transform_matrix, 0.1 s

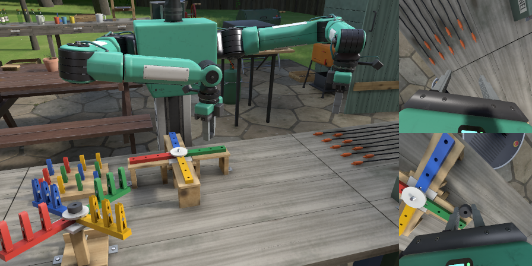R 482 36 113, -1 1 -100, -74 67 1, 29. L 545 460 194, 0 0 -100, 78 -63 0, 68. Base. Camera 1353 -203 566, -87 21 -44, 24 97 -1
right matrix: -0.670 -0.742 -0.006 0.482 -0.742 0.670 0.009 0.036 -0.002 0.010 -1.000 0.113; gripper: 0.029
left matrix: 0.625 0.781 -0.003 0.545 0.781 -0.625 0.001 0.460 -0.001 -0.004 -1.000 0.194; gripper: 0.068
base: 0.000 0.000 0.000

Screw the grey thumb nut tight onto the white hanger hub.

right matrix: -0.664 -0.748 -0.006 0.504 -0.748 0.664 0.005 -0.010 0.000 0.008 -1.000 0.128; gripper: 0.000
left matrix: 0.625 0.781 -0.003 0.545 0.781 -0.625 0.002 0.459 -0.001 -0.004 -1.000 0.195
base: 0.000 0.000 -0.001
